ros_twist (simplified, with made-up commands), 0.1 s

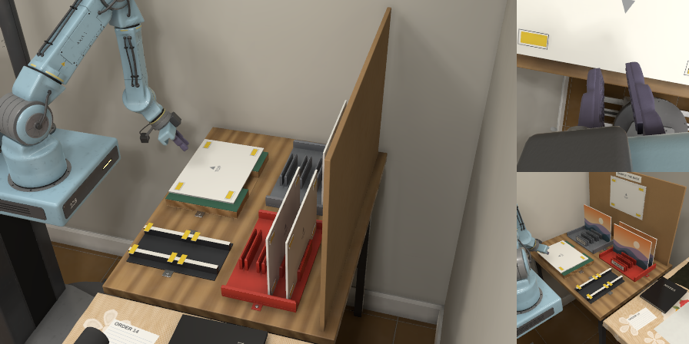R 336 328 100, 59 13 -80, 35 -93 11, 20. Base. Camera 1090 -1111 1181, -27 75 -60, 95 31 -4

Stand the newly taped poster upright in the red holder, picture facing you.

twist: {linear: {x: -0.024, y: -0.029, z: -0.026}, angular: {x: -0.49, y: -0.48, z: 0.09}}
gripper: {position: 0.020}
cmd_vel: {linear: {x: 0.000, y: 0.000}, angular: {z: 0.00}}
